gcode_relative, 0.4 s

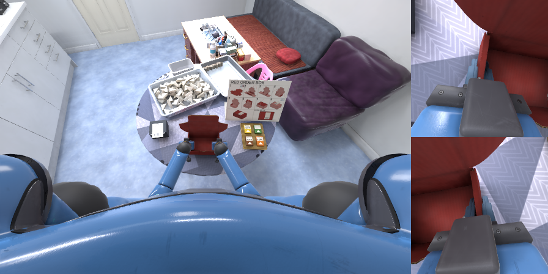R 508 -92 26, 59 -2 -81, -1 -100 2, 16. L 513 117 25, 59 -1 -81, -1 -100 0, 13. Base. Head 0 62. Camera 88 -2 898, 47 0 -88, 0 -100 0

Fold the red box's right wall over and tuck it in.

T1 G91 G1 X1.9 Y0.9 Z15.6 A1.1 B1.5 C0.2 S10.8
T2 G91 G1 X2.3 Y-0.3 Z4.2 A0.1 B1.5 C0.1 S3.5
M100 (base) -0.1 0.1 0.1
